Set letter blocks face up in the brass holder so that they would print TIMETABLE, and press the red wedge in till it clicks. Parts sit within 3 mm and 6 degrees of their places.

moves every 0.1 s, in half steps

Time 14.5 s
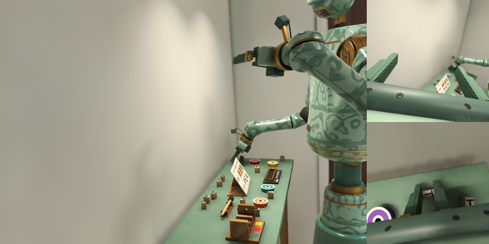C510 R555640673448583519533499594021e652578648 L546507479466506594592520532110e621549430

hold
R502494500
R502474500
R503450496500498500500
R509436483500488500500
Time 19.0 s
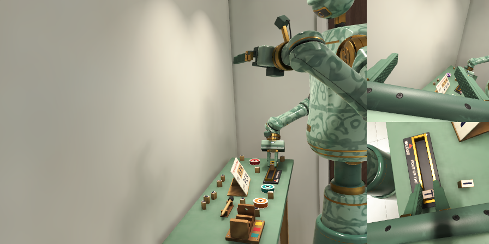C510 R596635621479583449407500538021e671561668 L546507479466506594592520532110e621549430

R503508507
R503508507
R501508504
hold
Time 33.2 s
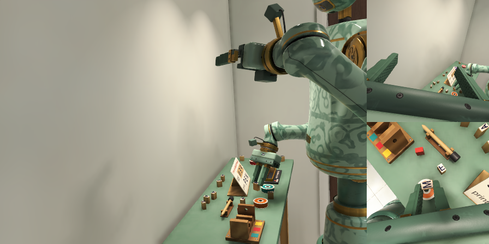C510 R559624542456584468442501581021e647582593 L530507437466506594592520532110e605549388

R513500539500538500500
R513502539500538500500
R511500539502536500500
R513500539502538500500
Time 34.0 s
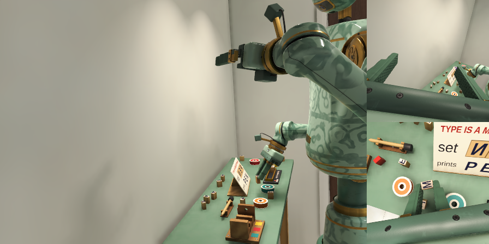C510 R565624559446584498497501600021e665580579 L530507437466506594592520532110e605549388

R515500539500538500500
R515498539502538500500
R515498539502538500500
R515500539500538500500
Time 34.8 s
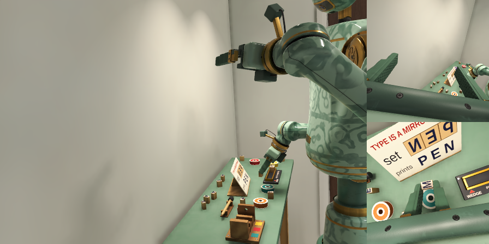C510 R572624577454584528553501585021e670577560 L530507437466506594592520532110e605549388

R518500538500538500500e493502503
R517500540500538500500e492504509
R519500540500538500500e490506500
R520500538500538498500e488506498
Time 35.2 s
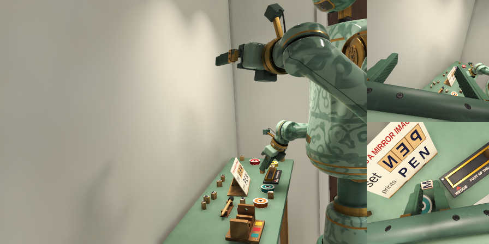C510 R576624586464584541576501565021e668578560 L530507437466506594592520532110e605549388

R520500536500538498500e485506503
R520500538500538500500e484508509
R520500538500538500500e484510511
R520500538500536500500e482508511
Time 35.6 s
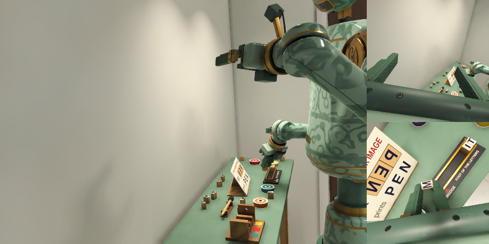C510 R580624593476584548590500544021e665580562 L530507437466506594592520532110e605549388

R518500536500536500500e480508500
R520498536500538500500e476508498
R520498536500538500500e477508504
R520500536500538500500e476508510
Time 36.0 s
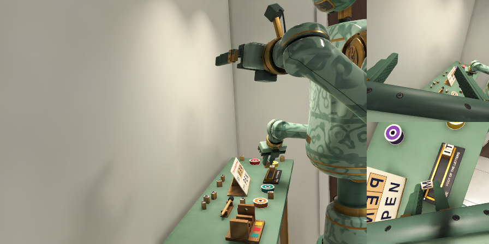C510 R585624601491584553599500516021e661581563 L530507437466506594592520532110e605549388

R520500534500538500500e475508514
R520498534500538500500e472508507
R520500534500538500500e471508501
R520506534498538500500e472508507
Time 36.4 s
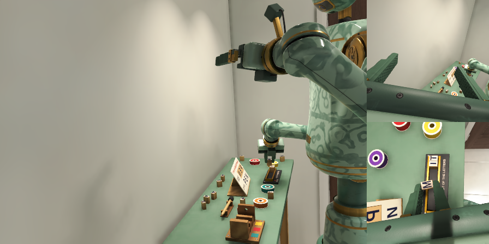C510 R590624610509584553599500483021e655583565 L530507437466506594592520532110e605549388

R519512532500536500500e472506507
R514528525500526500500e481504507
R510540514500516500500e490502508
R505528505
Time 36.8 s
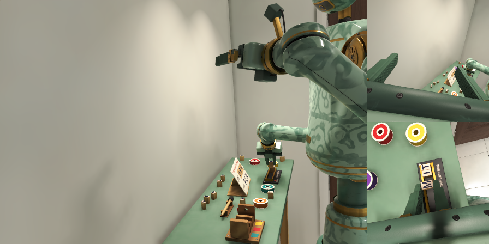C510 R593630615520584550593500463021e651584567 L530507437466506594592520532110e605549388

hold
R500500500
hold
hold
hold
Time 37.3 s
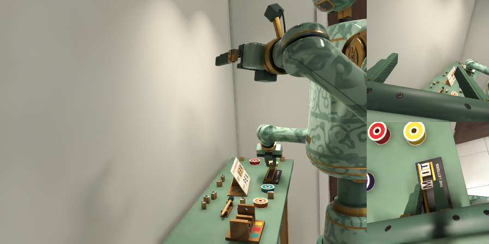C510 R593631615520584550593500462021e651584567 L530507437466506594592520532110e605549388

R503508509498500498500
R503514515499500496500
R502512511
R501510504
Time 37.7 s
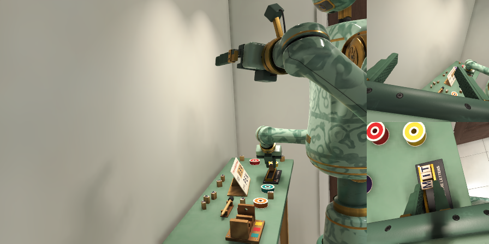C510 R594633617522584550593498462021e650584568 L530507437466506594592520532110e605549388

R502512500
R502512500
R503510505
R503508509
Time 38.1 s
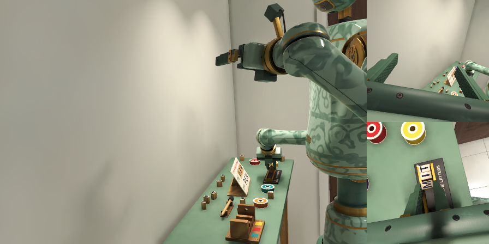C510 R594636618522584550593498462021e651584570 L530507437466506594592520532110e605549388

R503508507
R502508502
hold
hold
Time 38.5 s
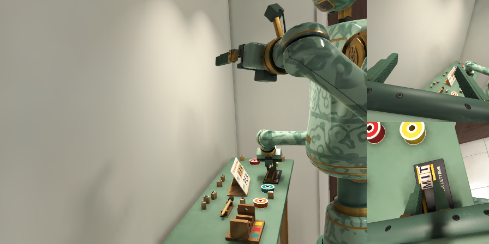C510 R594637619522584550593498463021e651584570 L530507437466506594592520532110e605549388

hold
R500502500500500500513
hold
hold
R500498502
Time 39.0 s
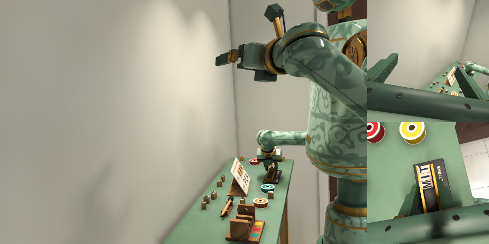C510 R594638619522584550593498462034e651584570 L530507437466506594592520532110e605549388

R502484502
R504458503e503500494
R513450519500490500500
R530460550500474500500
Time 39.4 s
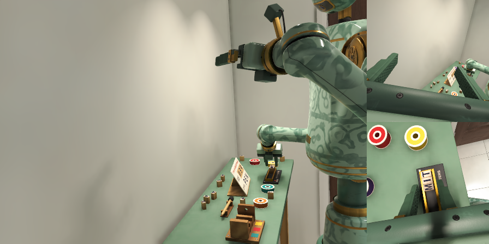C510 R595630620520584550594498465034e653584571 L529507437466506594592520532110e605549388

R542474571500466500500
R547488575500462502500e591456591
R546498573500462502500e594440602
R544500571500462500500e584428598
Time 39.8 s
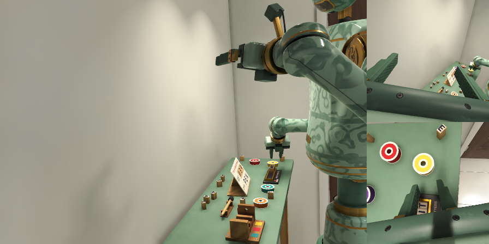C510 R606627636505584554600499493034e672575590 L530507437466506594592520532110e605549388

R546500573500462500500
R546500571498462502500
R544500571498462502500
R544500571500462502500e540402570
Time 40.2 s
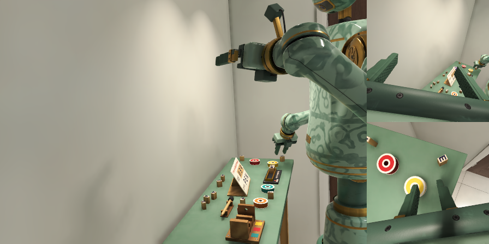C510 R616628653489585552597499522034e687555608 L530507437466506594592520532110e605549388

R540506562500466502500e524416557
R530516548500474502500e507444540
R519516532500484500500e500472522
R508508514500492500500e501490508
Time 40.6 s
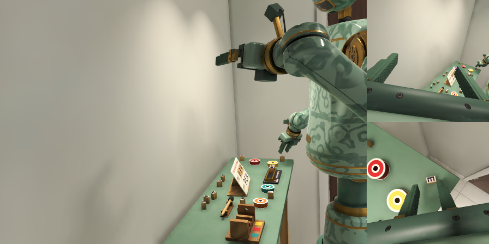C510 R623630663479585549591500541034e690542618 L530507437466506594592520532110e605549388

Re502498500
hold
R500500498
hold
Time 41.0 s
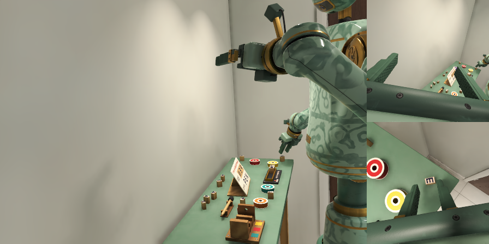C510 R623630664477585548590500543034e690541618 L530507437466506594592520532110e605549388

R500502502
R501514508
R500526512500502498500
R500532512
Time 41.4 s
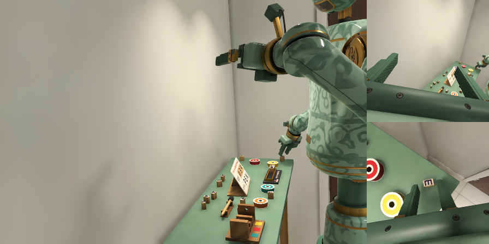C510 R623634665478585548591499542034e689544618 L530507437466506594592520532110e605549388

R498530510
R499522504
R502514500
R502508500
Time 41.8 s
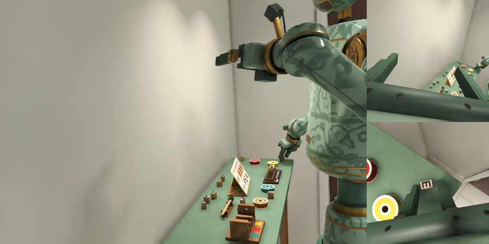C510 R623639667479585548591499542034e686547618 L530507437466506594592520532110e605549388

hold
hold
R500500500500500500466
hold
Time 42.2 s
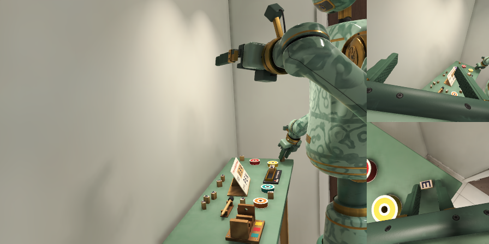C510 R623640667479585548591499542021e686548617 L530507437466506594592520532110e605549388

hold
hold
R500494500
R498474498
R497450493500502500500e515468509
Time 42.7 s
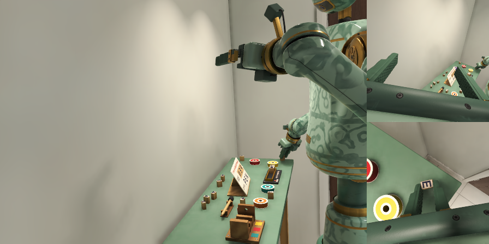C510 R623637667479585548591499542021e687546618 L530507437466506594592520532110e605549388

R486436475500510500500e516478499
R474434455500520500500e512508480
R465456437500530500500e497548461
R456480425500534500500e477582447
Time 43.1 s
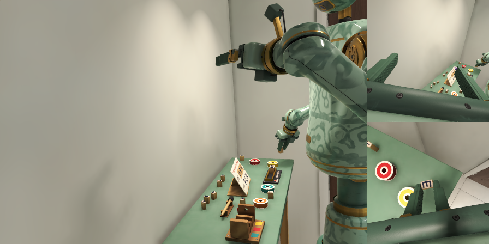C510 R618624657486585551596499529021e689547614 L530507437466506594592520532110e605549388

R452494418500536500500e459598436
R452500418500538500500e446600427
R454500419500536500500
R454500419500536500500
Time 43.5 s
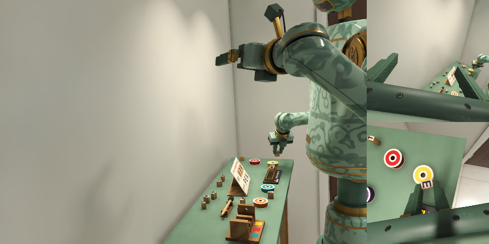C510 R609624642498585553600500504021e678569598 L530507437466507594592520532110e605549388

R454500419500536500500
R456502419500536500500e414558401
R456510419500536500500e415542408
R457522423500534500500e419528417
